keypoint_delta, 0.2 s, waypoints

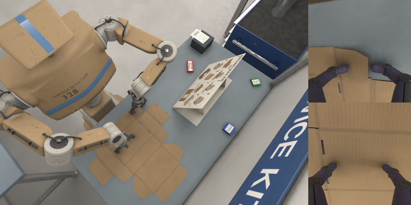R -176 1032 128, 1 100 1, 69 -1 72, 103, tips 0 -60 146, 0 59 147. L -113 1045 351, -10 99 -9, 68 13 72, 43, tips 0 30 130, 0 -30 130. Base. Camera 1049, -1 93 36, 100 1 0

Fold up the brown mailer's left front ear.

R500511501494499496501501502t500500500i500503501 L461459460504501501498500495t500501500i500500500 B500500500
